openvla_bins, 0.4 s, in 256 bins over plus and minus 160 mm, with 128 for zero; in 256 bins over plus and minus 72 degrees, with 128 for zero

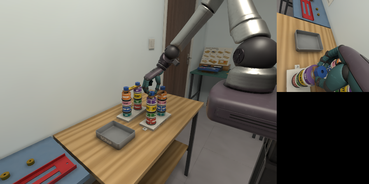R 73 1 775, 1 94 35, -96 10 -25, 24, tips 15 26 124, 24 64 125, 6 66 125, -10 40 65, -21 39 59. Base. Camera 1283, 0 -94 -35

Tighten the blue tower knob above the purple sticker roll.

129 128 128 128 140 133 20 129 136 124 127 122 126 128 122 125 128 128 125 128 128 126 128 128 128
